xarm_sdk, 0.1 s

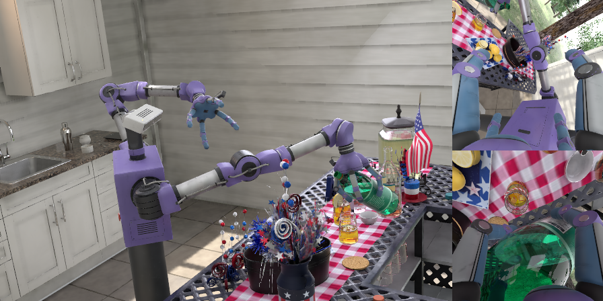R 843 -283 208, 16 -23 -96, 88 -41 25, 92, tips 0 -41 176, 82 -7 179, -4 70 180, -35 2 177. L 361 123 471, 12 -90 -42, 32 -37 87, 195, tips 0 110 179, 110 0 179, 0 -110 179, -110 0 179. Camera -18 -2212 1056, 17 94 -28, 97 -21 -9
right.set_servo_cartesian([843.0, -283.1, 208.2, 165.6, 7.5, 62.8])
right.set_gripper_position(401)
right.move_thumb(0.0, -41.4, 175.7)
right.move_index(81.7, -7.4, 179.0)
right.move_middle(-4.4, 70.5, 179.6)
right.move_ring(-35.1, 2.5, 177.1)
left.set_servo_cartesian([361.1, 122.8, 471.5, 115.7, 14.0, 14.1])
left.set_gripper_position(850)
left.move_thumb(0.0, 109.7, 178.8)
left.move_index(109.8, 0.0, 178.8)
left.move_middle(0.0, -109.8, 178.8)
left.move_ring(-109.8, 0.0, 178.8)

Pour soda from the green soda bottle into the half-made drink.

right.set_servo_cartesian([853.7, -272.1, 215.1, 166.1, -0.3, 55.8])
right.set_gripper_position(336)
right.move_thumb(0.0, -25.3, 169.6)
right.move_index(45.0, 1.0, 174.9)
right.move_middle(1.8, 47.4, 176.5)
right.move_ring(-6.0, -1.3, 162.0)
left.set_servo_cartesian([360.4, 123.1, 471.6, 115.7, 14.0, 14.2])
left.move_thumb(0.0, 109.8, 178.8)
left.move_middle(0.0, -109.9, 178.8)
